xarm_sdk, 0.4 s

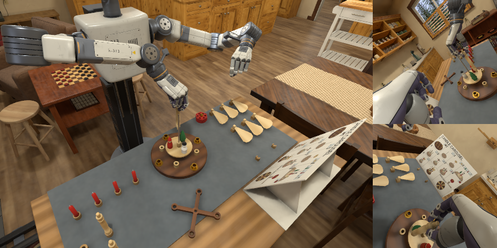R 491 24 244, -3 3 -100, 87 50 -1, 10, tips 15 32 125, 24 58 126, 6 57 125, -10 43 56, -22 42 51. L 517 295 290, 19 -36 -91, -43 81 -41, 18, tips 17 -24 107, 17 -70 108, 7 -44 74, -10 -40 66, -21 -39 59. Base. Camera 1019 -355 746, -57 46 -68, 61 79 2
right.set_servo_cartesian([490.6, 23.7, 243.8, -179.3, -2.1, 119.8])
right.set_gripper_position(92)
right.move_thumb(15.3, 31.9, 124.6)
right.move_index(24.2, 57.6, 126.0)
right.move_middle(6.5, 57.2, 125.3)
right.move_ring(-10.5, 43.2, 55.9)
right.move_little(-22.0, 41.5, 50.9)
left.set_servo_cartesian([516.8, 294.9, 289.9, -156.1, -0.1, -151.9])
left.set_gripper_position(157)
left.move_thumb(16.7, -24.0, 106.6)
left.move_index(17.1, -69.6, 107.7)
left.move_middle(6.6, -43.9, 73.7)
left.move_ring(-10.1, -40.0, 65.8)
left.move_little(-21.3, -39.3, 59.4)
base.move(0.0, 0.0, 0.0)

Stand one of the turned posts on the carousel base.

right.set_servo_cartesian([482.7, 48.1, 190.5, -179.3, -2.5, 119.7])
right.set_gripper_position(0)
right.move_thumb(17.1, 41.8, 121.8)
right.move_index(22.2, 49.9, 123.2)
right.move_middle(6.1, 54.5, 124.3)
right.move_ring(-10.7, 43.4, 55.5)
right.move_little(-21.4, 41.1, 51.8)
left.set_servo_cartesian([516.8, 295.0, 289.9, -156.0, -0.1, -151.9])
left.set_gripper_position(160)
left.move_thumb(16.7, -23.9, 106.7)
left.move_index(16.2, -69.9, 107.1)
left.move_middle(6.6, -43.8, 73.0)
left.move_ring(-10.2, -40.0, 65.5)
left.move_little(-21.0, -39.4, 59.4)
